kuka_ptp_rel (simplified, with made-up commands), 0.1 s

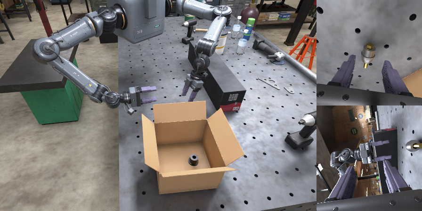R joints 62 84 -117 117 32 35 -30, 396 -236 184, 48 88 0, 0 0 -100, 58. L joints 89 13 -104 88 -60 8 62, 469 -49 107, -7 -30 -95, 97 -24 0, 56. Torso joints 730. Base. Camera 993 -750 811, -55 50 -67, 67 74 0

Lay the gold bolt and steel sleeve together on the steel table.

END
